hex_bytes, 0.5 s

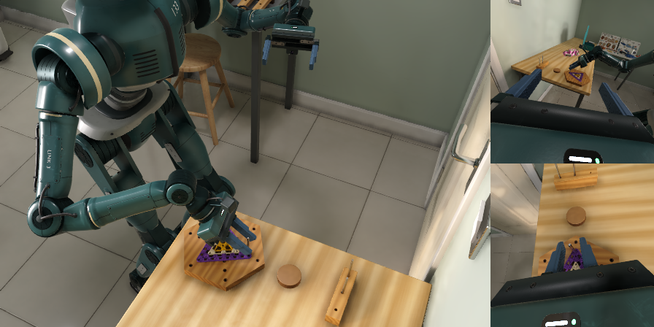R 4 959 647, 68 71 -19, -27 0 -96, 28. L 109 767 1073, -19 13 -97, -98 1 20, 110. Base. Camera 1834, 0 73 68, 100 0 0

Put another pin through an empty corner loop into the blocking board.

8AC80875D800800800BDD800800800800800800000800800800
